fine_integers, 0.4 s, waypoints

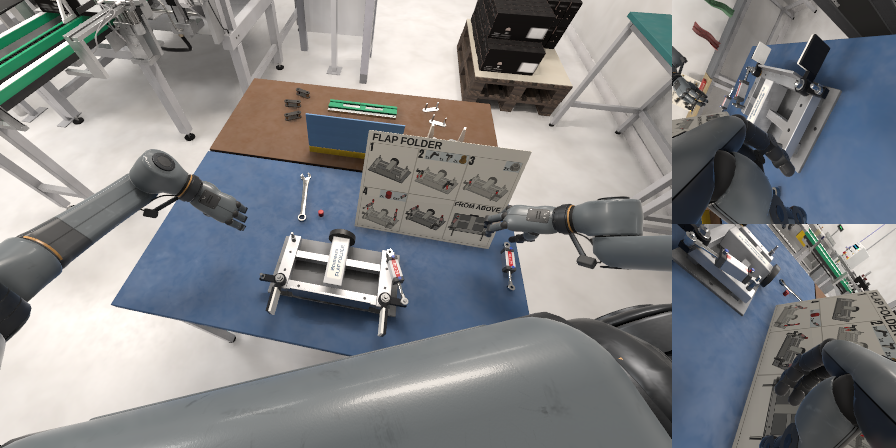R 367 -517 133, 19 -10 -98, 59 80 4, 42, tips 17 18 123, 26 76 124, 6 76 124, -13 40 67. L 562 171 134, 29 -17 -94, 62 78 5, 18, tips 17 -22 124, 26 -70 125, 6 -44 75, -13 -40 66. Base. Head -12 58. Camera 118 -15 745, 52 -11 -85, -21 -98 0
36747,-51659,13274,9225,27773,-474,4171,1697,1759,12317,2616,7569,12447,560,7591,12445,-1310,4027,6693,56151,17098,13425,9299,26429,-850,1815,1721,-2235,12374,2560,-6993,12509,560,-4409,7484,-1308,-3984,6625,0,0,0,-2104,10124

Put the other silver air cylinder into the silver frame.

33101,-57951,9453,6574,28229,-724,4159,1705,1732,12318,2617,7493,12493,560,7671,12446,-1311,4029,6757,60213,18788,13487,3005,26762,-1048,1794,1716,-2274,12372,2571,-7014,12513,560,-4407,7473,-1330,-4003,6587,-3,-1,-3,-2098,10124
